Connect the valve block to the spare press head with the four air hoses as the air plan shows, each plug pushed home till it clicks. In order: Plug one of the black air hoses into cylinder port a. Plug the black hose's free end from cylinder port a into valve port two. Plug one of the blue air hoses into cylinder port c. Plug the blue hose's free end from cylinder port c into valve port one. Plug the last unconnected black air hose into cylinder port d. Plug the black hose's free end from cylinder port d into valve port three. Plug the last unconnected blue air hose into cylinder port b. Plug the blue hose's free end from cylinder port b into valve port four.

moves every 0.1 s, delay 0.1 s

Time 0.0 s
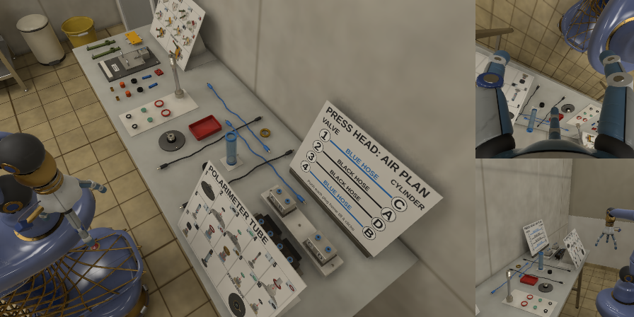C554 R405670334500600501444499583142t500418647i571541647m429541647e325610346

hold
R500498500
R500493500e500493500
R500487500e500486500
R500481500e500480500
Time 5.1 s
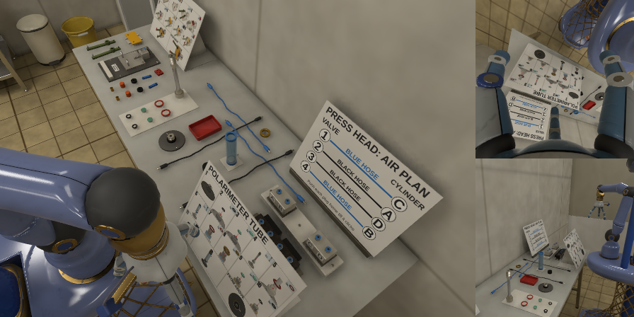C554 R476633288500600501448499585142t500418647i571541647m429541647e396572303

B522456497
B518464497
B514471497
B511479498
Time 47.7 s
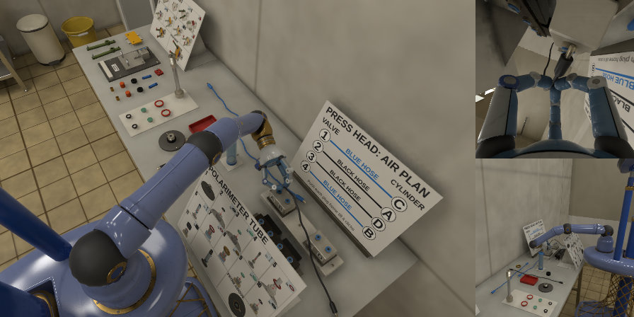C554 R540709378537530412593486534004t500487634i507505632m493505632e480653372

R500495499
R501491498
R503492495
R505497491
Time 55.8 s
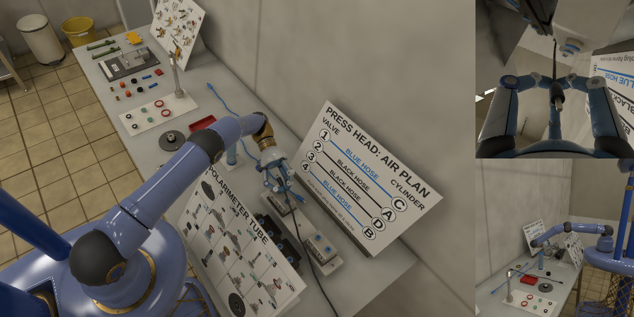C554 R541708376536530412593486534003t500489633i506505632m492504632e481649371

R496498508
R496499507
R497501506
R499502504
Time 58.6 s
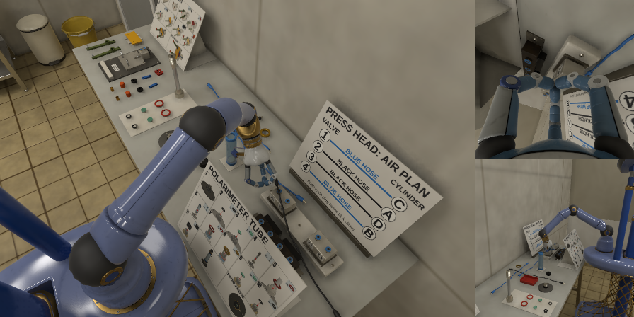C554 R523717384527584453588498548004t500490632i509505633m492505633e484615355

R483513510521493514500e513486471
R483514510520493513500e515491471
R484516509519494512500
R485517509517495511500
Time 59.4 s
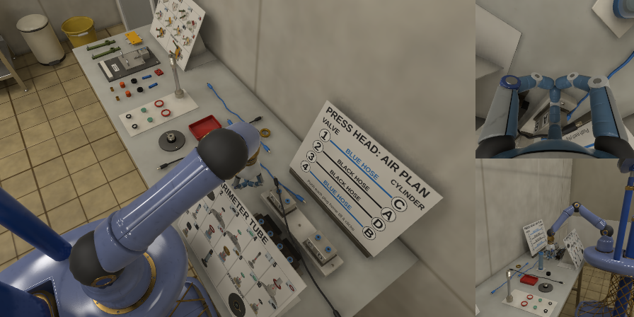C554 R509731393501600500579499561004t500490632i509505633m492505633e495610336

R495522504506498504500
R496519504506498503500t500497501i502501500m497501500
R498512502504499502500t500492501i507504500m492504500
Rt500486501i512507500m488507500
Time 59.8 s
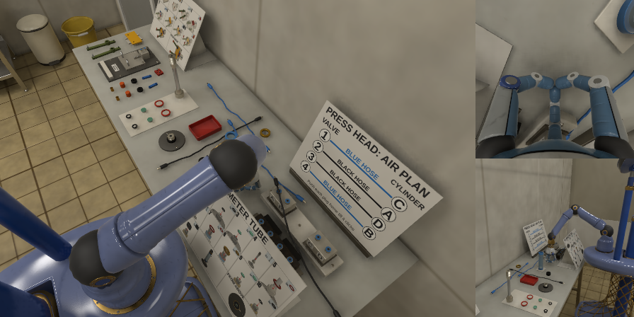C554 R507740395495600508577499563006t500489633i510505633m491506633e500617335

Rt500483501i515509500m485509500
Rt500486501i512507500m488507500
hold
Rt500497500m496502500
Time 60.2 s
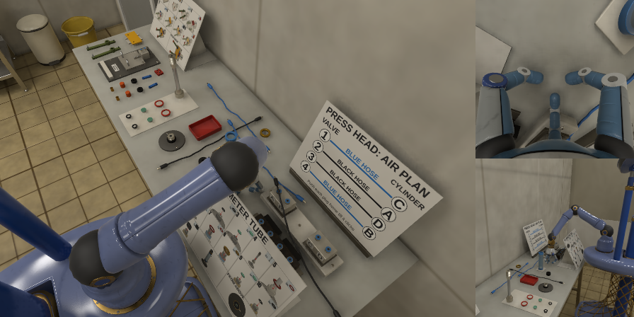C554 R507740395494599509577499563040t500471634i524514633m476514633e501618335

R500498500t500499499
R500495500
R500492500t500500499
R500489500
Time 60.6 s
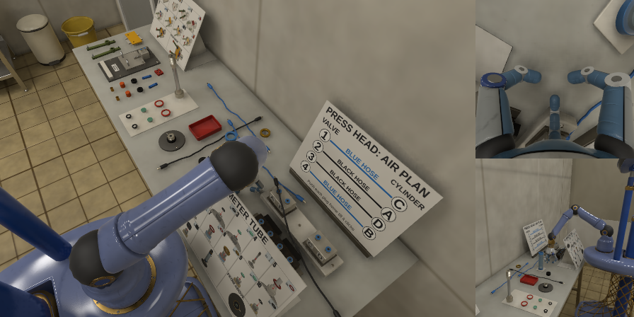C554 R507739395495599509577499563045t500469633i526515633m474515633e500617334

R500486500
R500486500
R500491500
hold
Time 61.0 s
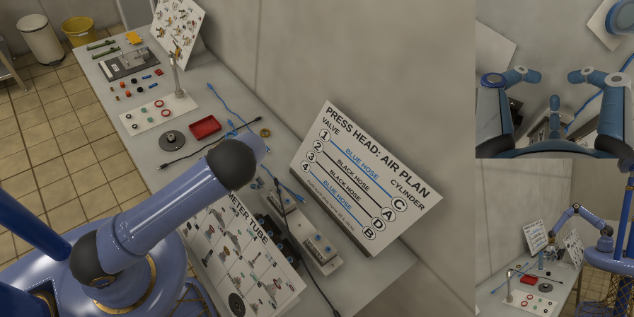C554 R507733395495599509577498563045t500469633i526515633m474515633e499614333

hold
hold
R505476498e498489488
R509453497500502500500e494478479
R511444496499510501500
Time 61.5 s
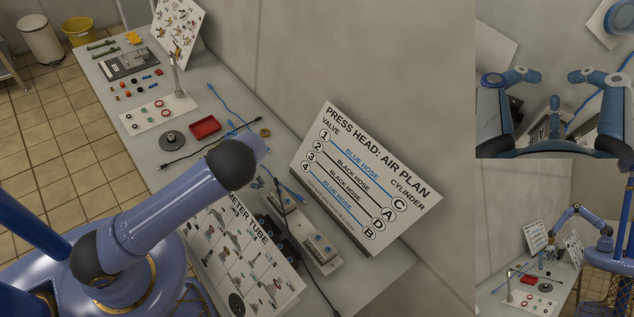C554 R508730395495599509577499563045t500469633i526515633m474515633e499612331

R511448495498519502500
R516457489497527502500
R521468480496532501500
R527478471496535501500
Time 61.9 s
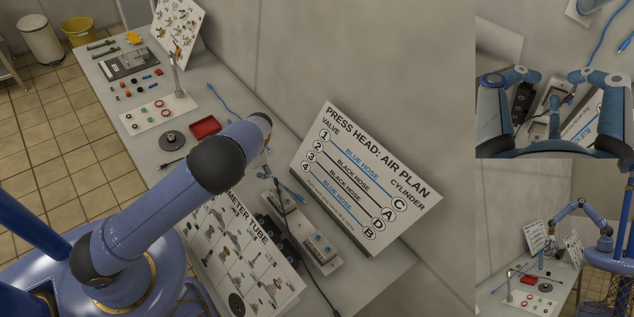C554 R513708392496600508591501542045t500469633i526515633m474515633e493600323

R531485465497536501500
R533488462497535501500e497493484
R534488462497535501500t500501500i497499500m503498500
R534488462497535501500t500507500i496498500m504497500
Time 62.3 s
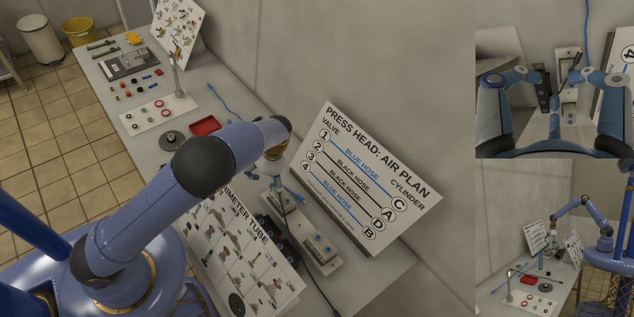C554 R526701378498600505600503491045t500469633i526515633m474515633e489595318

R533489462497535500500t500509500i496497500m504497500
R532489462497535500500t500506500i496497500m505497500
R532490462497535499500t500501500i498499500m502499500
R530494460497535499500t500502498i495497497m506497497
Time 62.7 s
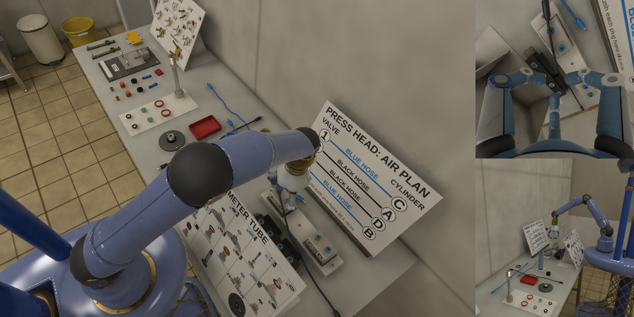C554 R540696362499600502582502442033t500477633i522512633m478512633e489593314

R527498459497534499500t500500499i498499500m502499500e504502491
R525503457498535498500t500501499i497498499m503498499
R523507456498535497500t500504498i493496497m507496497
R521509455498535498500t500500501i499500500m501500500
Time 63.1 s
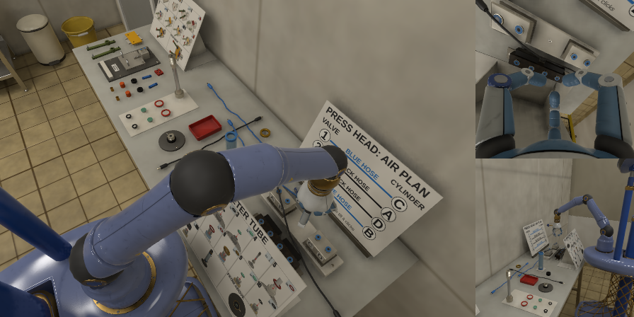C554 R553695345501600499542499409028t500477632i519511632m481510632e490594310

R521510454499535498500t500500501i502501501m498501501
R522510453499535497500
R521510454498535496500
R521510454498535496500e510511491
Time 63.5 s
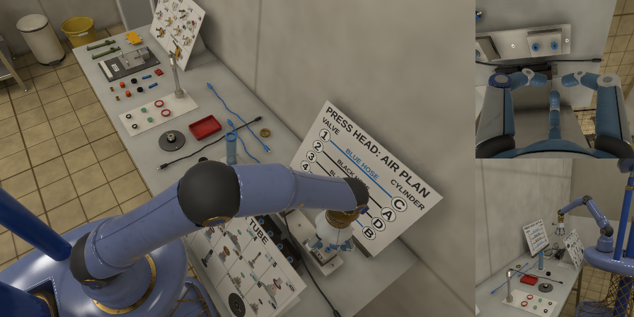C554 R563699326503600497491497400026t500478632i518510632m482510632e493596307

R520511456499534497500
R515520461499535497500
R509530469499532496500
R503540476499522497500
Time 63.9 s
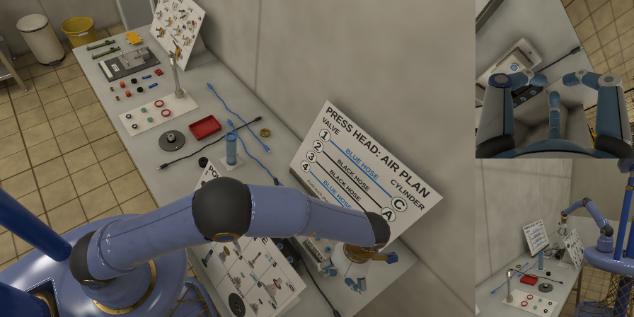C554 R571705307504600493442497419028t500478632i519511632m481511632e498602304

R498547479500512498500
R497547483500505499500
R498539488
R499530494499500499500
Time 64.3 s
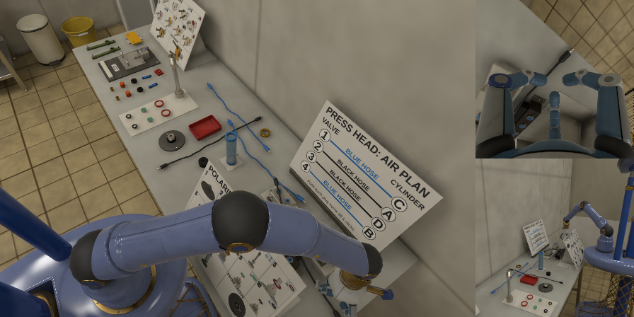C554 R571723298505600492425498434028t500478632i519511632m481511632e504611302

R499521499e506511497
R499512501e503506497
Re501502499
hold
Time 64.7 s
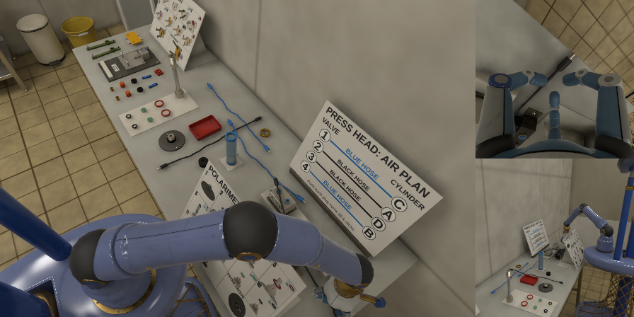C554 R571733296505599491425498434028t500478632i519511632m481511632e507617301

hold
hold
R496509501500502500500
R492518501500504500500
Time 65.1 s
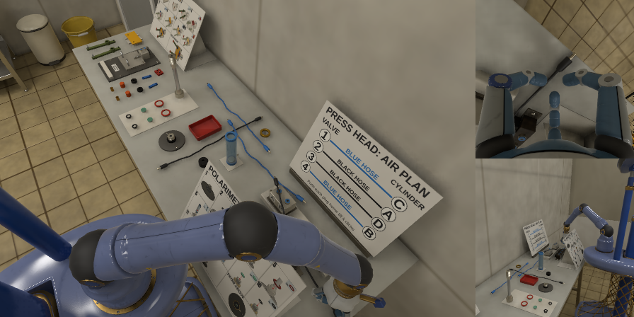C554 R571733296506599491425498434028t500478632i519511632m481511632e507617301

R492520501500504500500
R494517501
R497513500
R499510500
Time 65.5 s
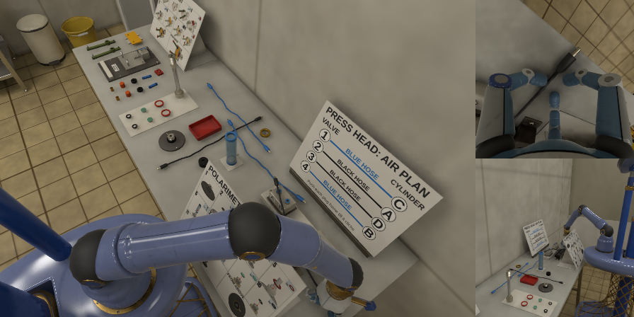C554 R568741297505599491422498438028t500478632i519511632m481511632e509620303

R500506500
hold
R500503500500501500500m499501503
Rt500499501
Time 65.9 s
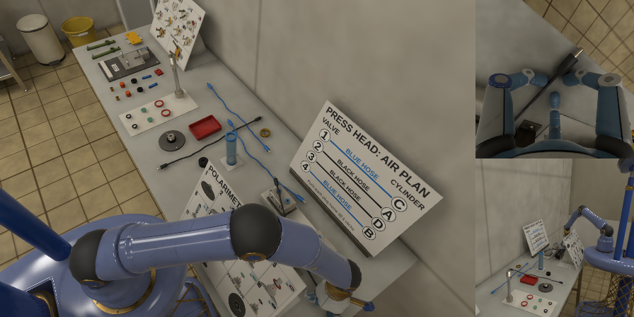C554 R568743297505599491422498438027t500478632i519511632m482511631e509621303

Rm498501503
hold
Rt500502501i498499500m500500502
Rt500504501i496498501m502498502
Rt500504501
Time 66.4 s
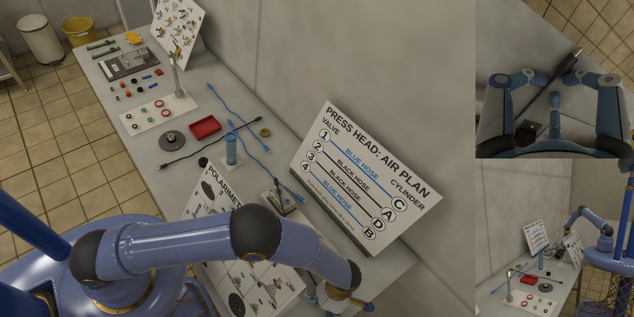C554 R568743297505599491421498438026t500479632i519511632m482511631e509621303

Rt500504501i496498501m502498502
R500504499t500503501i495497500m502498502
Rt500503501i495497500m502498502
R500503499t500503501i495497500m502498502
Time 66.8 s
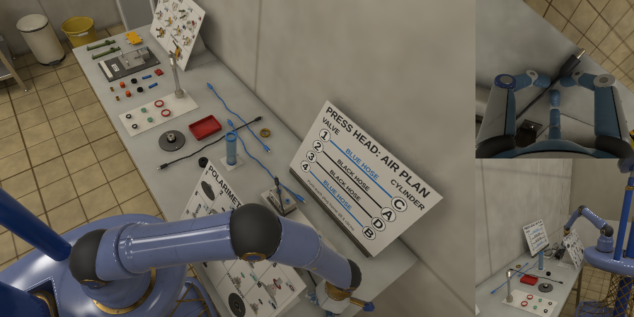C554 R568743297505599491421499438017t500484632i514508633m486508631e509621303

R500501499t500503501i495497500m503498502
R500497499t500504500m503498501
R500492499t500502500i498499499m501499501
R500486500t500506495i490494492m508496494
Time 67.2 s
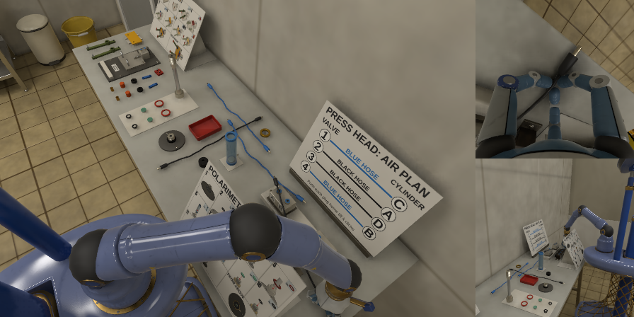C554 R568742296505599491421498438010t500487633i511506634m489506633e509621303

R500480500t500512492i483490486m514492489
R500477500t500512492i483490486m515492488
R500479500t500510494i486492489m512493491
R500483500t500508495i487492490m511494492
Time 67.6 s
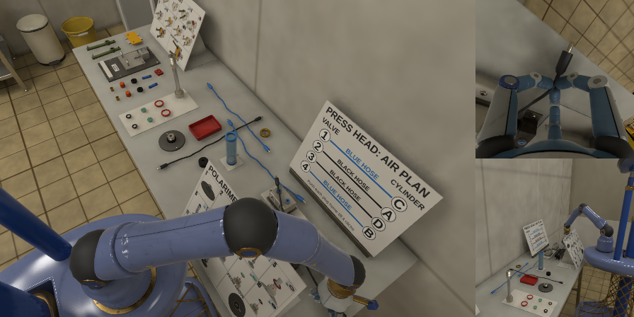C554 R568735296505599491421499438005t500489632i509505632m491505631e507616303

R500490500i488493491m510494493
Rt500507496i489493492
Rm509495494
Rt500506496i490494492m508495494
